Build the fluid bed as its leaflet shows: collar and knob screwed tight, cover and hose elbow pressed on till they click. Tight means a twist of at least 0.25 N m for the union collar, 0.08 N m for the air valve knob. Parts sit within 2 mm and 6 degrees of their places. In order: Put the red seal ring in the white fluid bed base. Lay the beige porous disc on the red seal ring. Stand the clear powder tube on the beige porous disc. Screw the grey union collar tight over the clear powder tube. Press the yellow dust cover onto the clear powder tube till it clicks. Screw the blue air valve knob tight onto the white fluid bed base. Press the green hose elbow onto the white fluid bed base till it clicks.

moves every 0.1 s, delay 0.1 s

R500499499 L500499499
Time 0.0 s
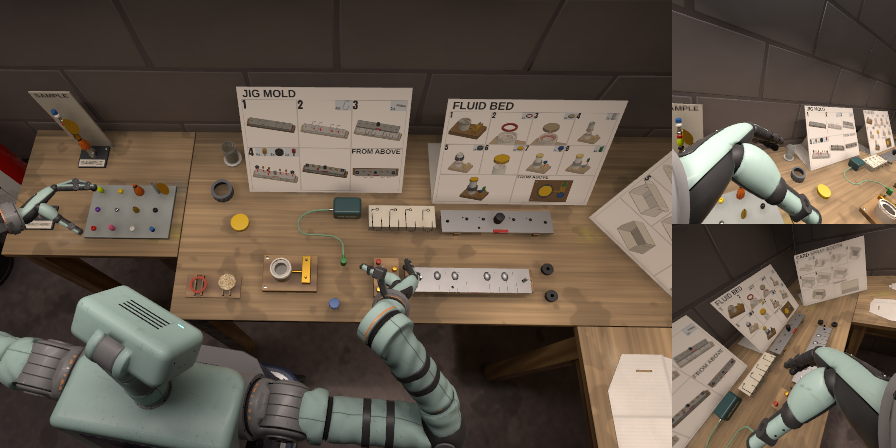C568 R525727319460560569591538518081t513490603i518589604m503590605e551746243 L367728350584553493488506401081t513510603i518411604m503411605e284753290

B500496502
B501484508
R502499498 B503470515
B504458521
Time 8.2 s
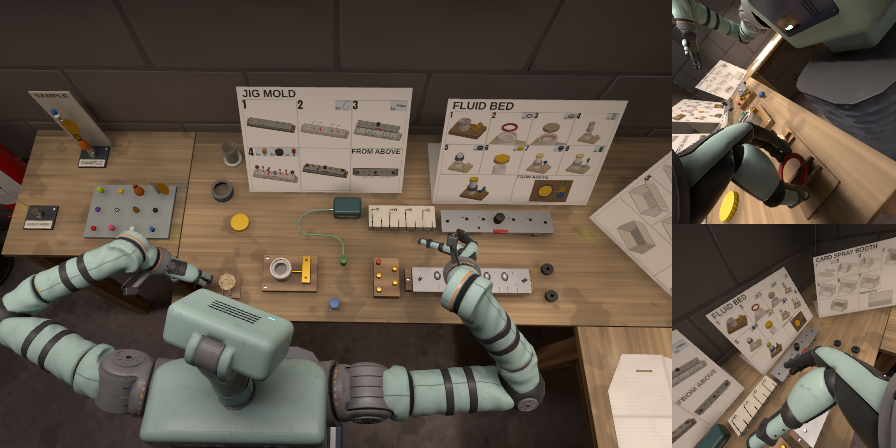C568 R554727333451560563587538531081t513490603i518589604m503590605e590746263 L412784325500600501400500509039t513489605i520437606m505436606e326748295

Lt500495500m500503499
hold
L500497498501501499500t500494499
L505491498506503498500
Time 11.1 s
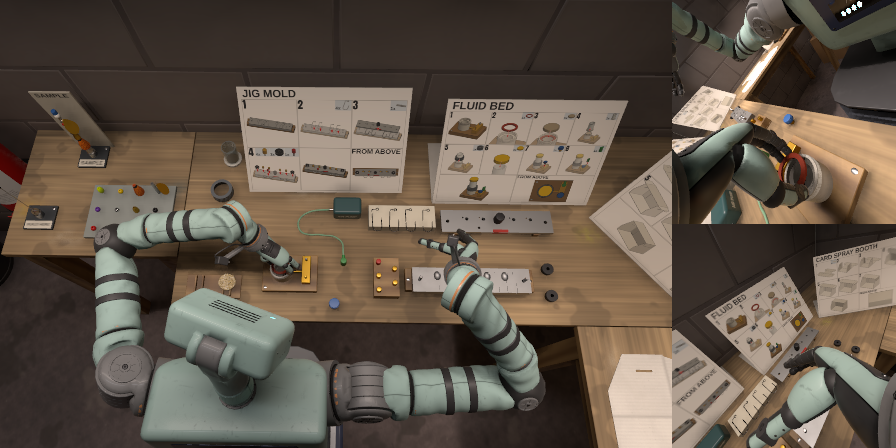C568 R554727334451560563587538531081t513490603i518589604m503590605e590746263 L465778333500600502406500535039t513488604i520437605m505436605e374753338

L499504499t500499500i500501500m500501500
Lt500501500i500499500m500499500
Lt500501500i500498500m500498500
Lt500501500i500497500m500497500
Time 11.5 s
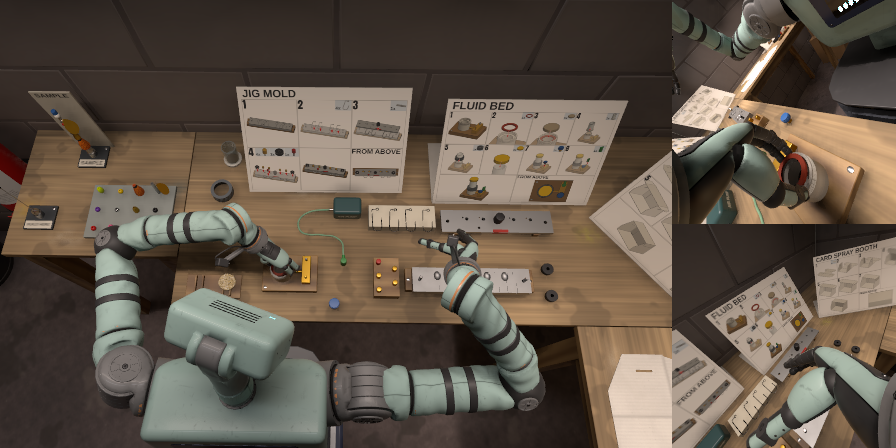C568 R554727333451560563587538531081t513490603i518589604m503590605e590746263 L465779333500600501406500535041t513490604i520436605m505437605e374754338

Lt500502500i500497500m500496500
Lt500505500i500494500m500491501
Li500494500m500490501
Lt500502500i500495500
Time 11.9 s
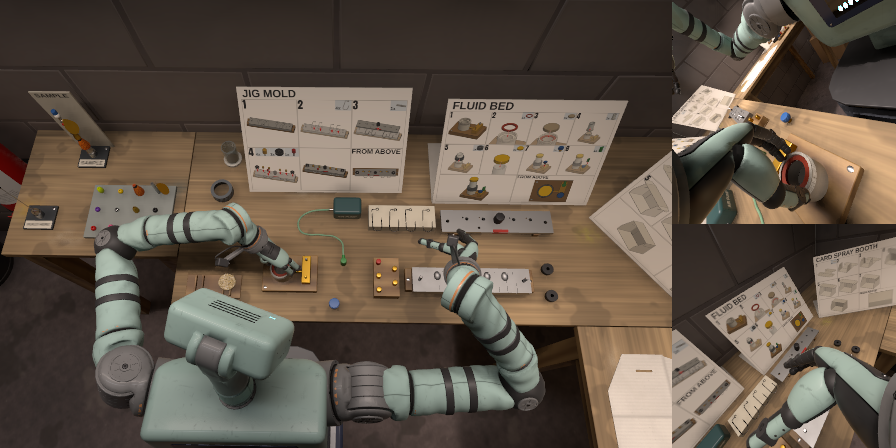C568 R554727334451560563587538531081t513490603i518589604m503590605e590746263 L465780333500600501406500535050t513493604i520431605m505430605e374754338

L499498499m500499500
hold
hold
hold
L497492499502499498500
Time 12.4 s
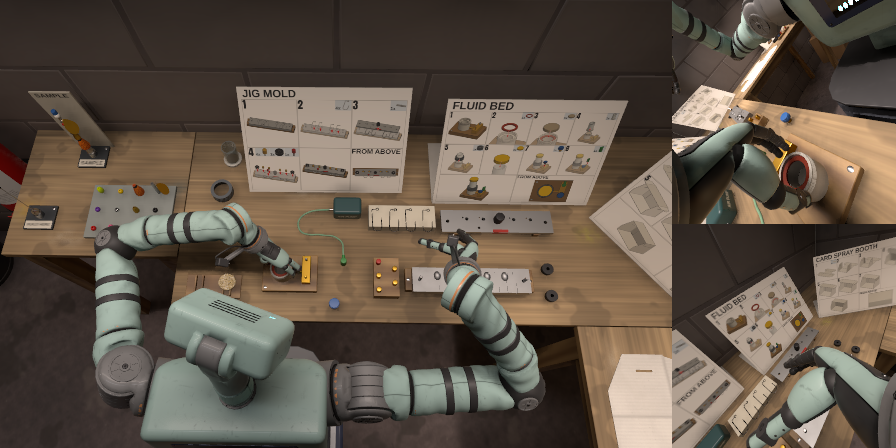C568 R554727334451560563587538531081t513490603i518589604m503590605e590746263 L465779333500600501406500535054t512494604i520428605m505427606e374754338

L493486498505497495500
L481487494508495492500
L467491492510495490500
L456496490511494490500
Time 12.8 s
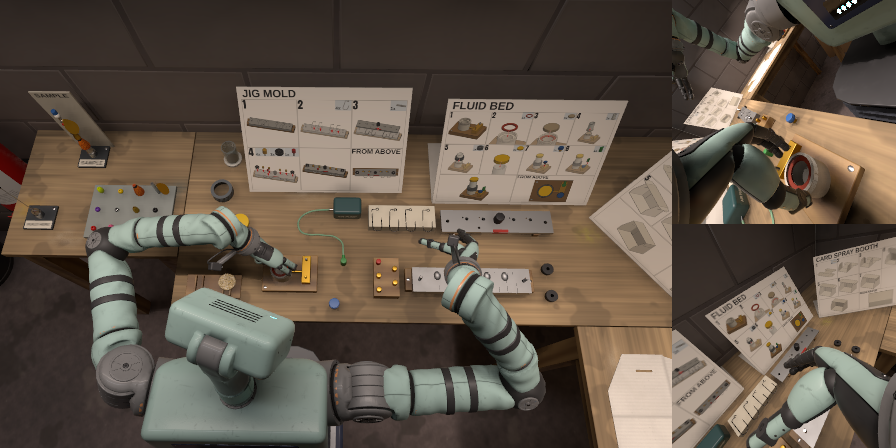C568 R554727334451560563587539531081t513490603i518589604m503590605e590746263 L460775332509599511405505530054t512494604i520428605m505427606e362754333

L451502490510494492500
L453507491504494498500
L459511492496494504500e464498467
L468513494490494507500e478496477
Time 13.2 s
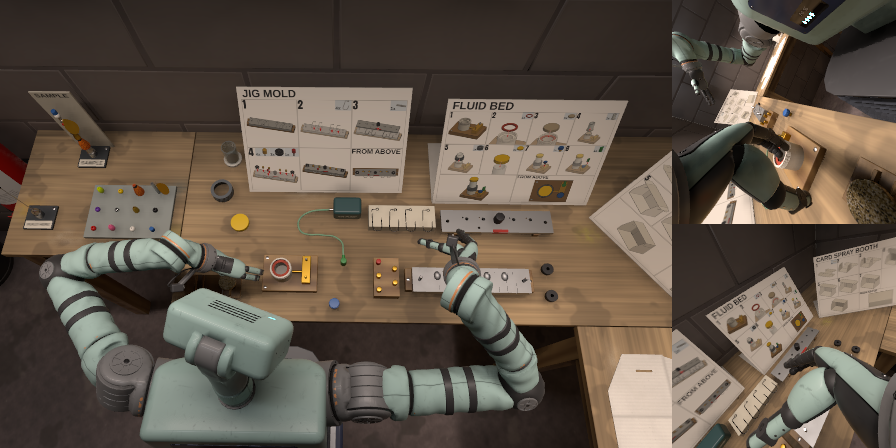C568 R554727333451560563587538531081t513490603i518589604m503590605e590746263 L440777329515596522403510522054t512494604i520428605m505427606e340756316

L477515497487494508500
L486514499486494508500
L494510500487494507500
L498504500492496505500
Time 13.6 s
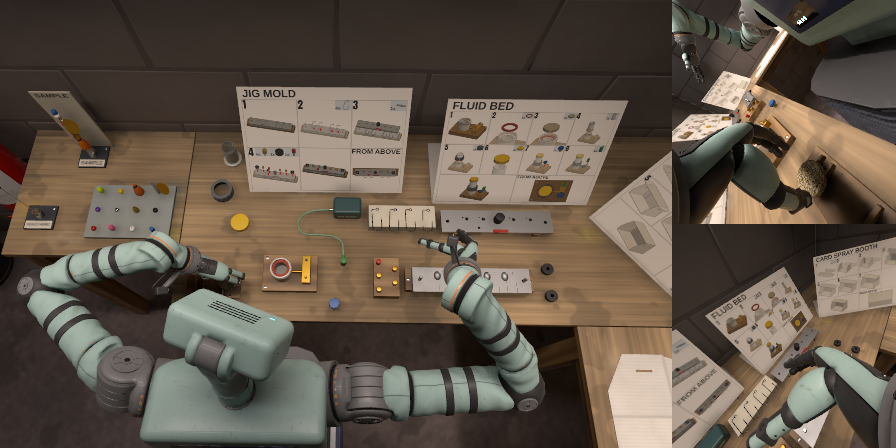C568 R554727334451560563587538531081t513490603i518589604m503590605e590746263 L431783327503600505401502512054t513494604i520428605m505427606e338754313

hold
hold
hold
hold
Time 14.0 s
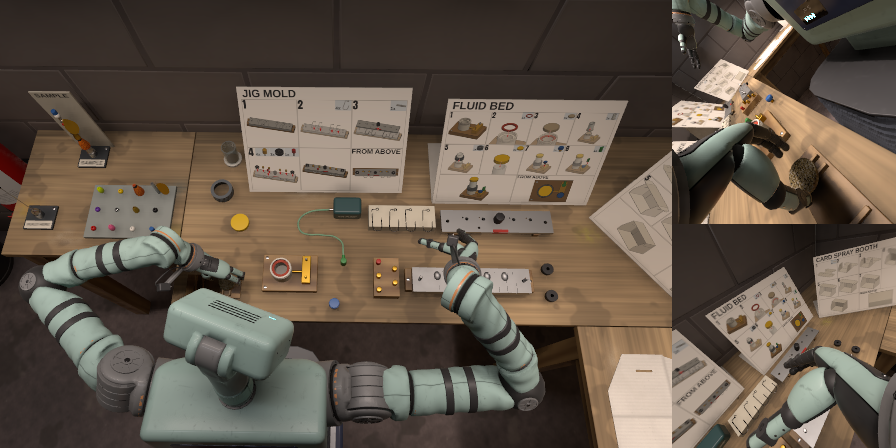C568 R554727333451560563587538531081t513490603i518589604m503590605e590746263 L430784327500600500400500509054t513494604i520428605m505427606e338754314

hold
L500507500
L500515499
L499514499
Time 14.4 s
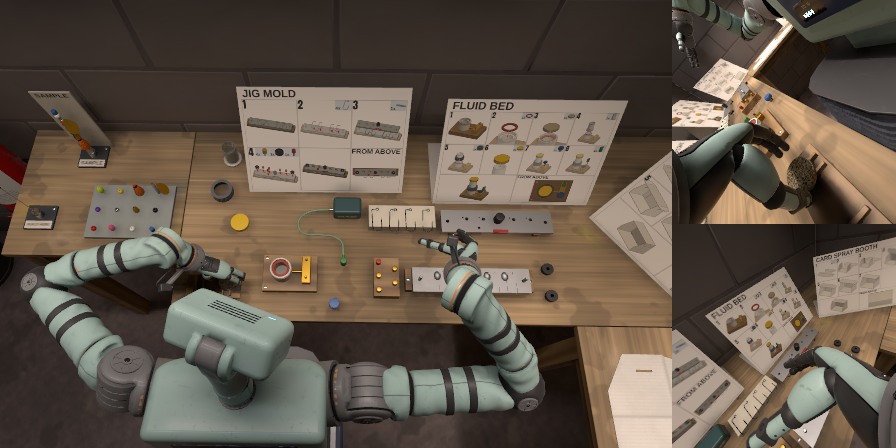C568 R554727334451560563587538531081t513490603i518589604m503590605e590746263 L431788327500600500400500509054t513494604i520428605m505427606e338756314

L499509499
L499504499
hold
hold
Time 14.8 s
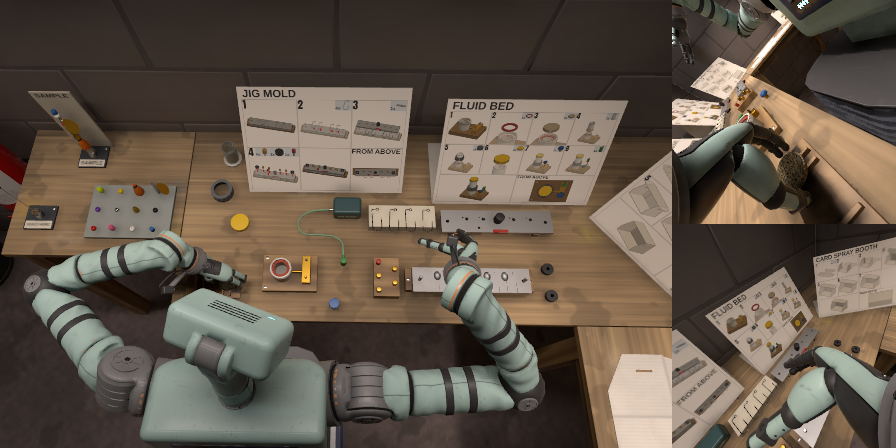C568 R554727334451560563587538531081t513490603i518589604m503590605e590746263 L430791327500600500400500509054t513494604i520428605m505427606e338758313

Lt500497500i500503500m500503499
Lt500494500i500506500m500505499
Lm500505500
Lt500495500i500505500m500505500
Lt500496500i500505500m500505500
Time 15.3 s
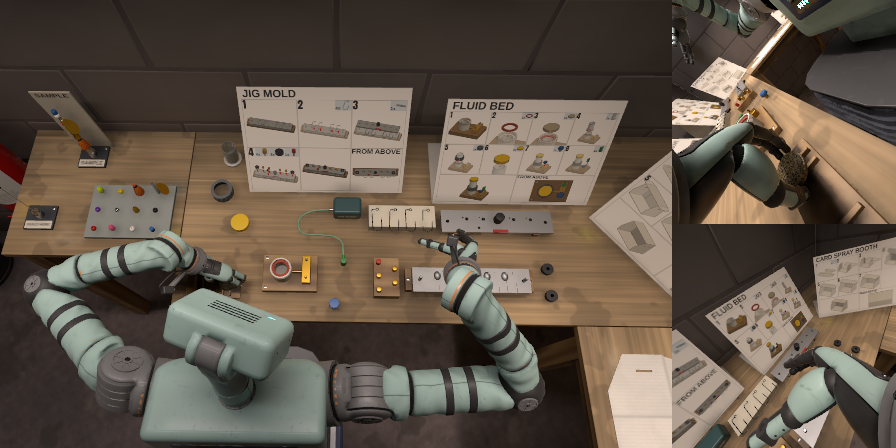C568 R554727334451560563587538531081t513490603i518589604m503590605e590746263 L430791327500600500400500509043t513489604i520434605m505433605e338758313

Lt500496500i500505500m500505500
L500498499t500501500i500499500m500505500
L500492499t500496500i500501500m500501500
L499485499t501491499i500503500m500501499
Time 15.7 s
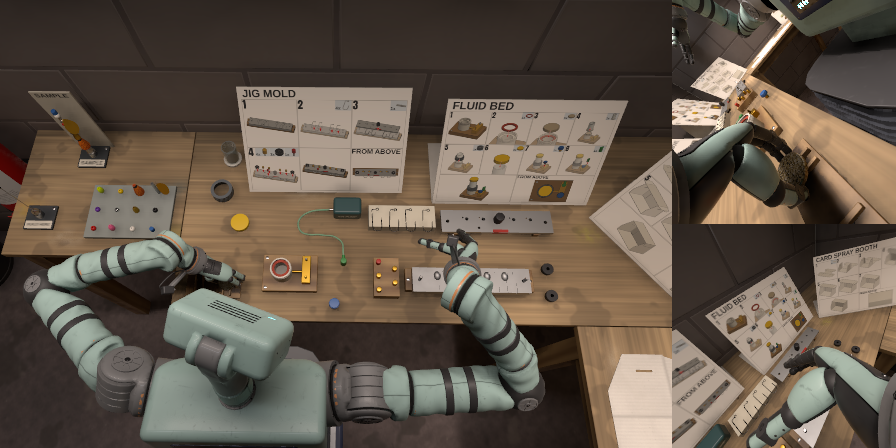C568 R554727334451560563587538531081t513490603i518589604m503590605e590746263 L431789327500600500400500509041t513489605i520435605m505436605e338757313

L499482499t501490499m500502499
L500483499t500492499i499504499m500504499
L500489499500501500500i499504499m500505499
hold
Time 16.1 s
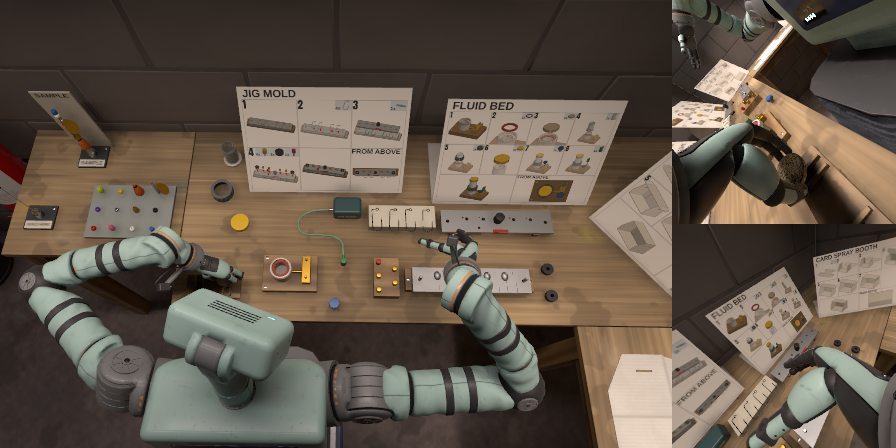C568 R554727333451560563587538531081t513490603i518589604m503590605e590746263 L431783327500600500400500510038t513487604i520437605m505435605e338753314

Lm500505499
hold
L500497499501499499500t500492499
L505489499504494497500
L512481500507489495500m500505499
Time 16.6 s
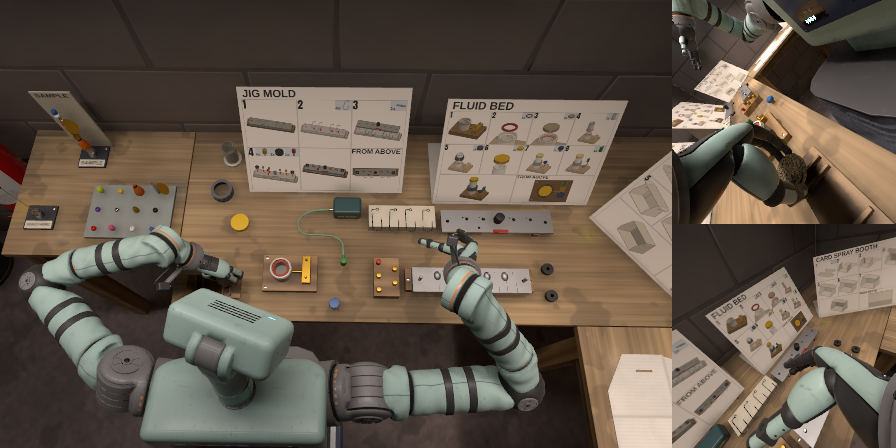C568 R554727334451560563587538531081t513490603i518589604m503590605e590746263 L431782327501600501400501508038t513487604i520437605m505435605e338752314

L527479503508487493500
L542480505507487492500
L549486507504487493500e542503536
L550492507500487495500e548504535
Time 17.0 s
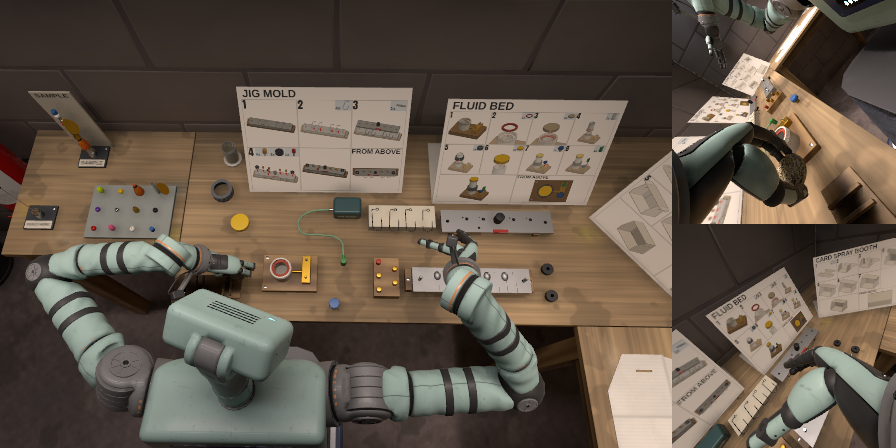C568 R554727333451560563587538531081t513490603i518589604m503590605e590746263 L445774330509599513401510489038t513487604i520437605m505435605e350750326

L544497506496486499500e548498530
L535502505492486503500
L523506503491486505500
L512507501492487506500
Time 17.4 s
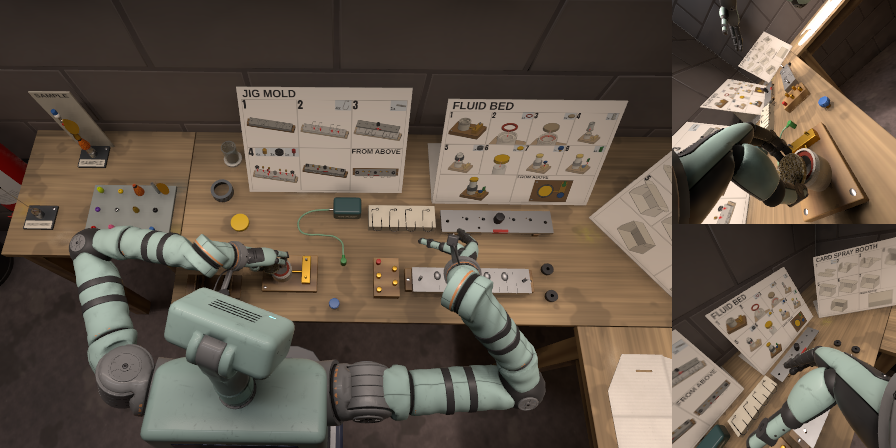C568 R554727334451560563587538531081t513490603i518589604m503590605e590746263 L463774333505600505406507468038t513487604i520437605m505435605e369747336

L504504500496493504500
L500500500499498501500
hold
hold
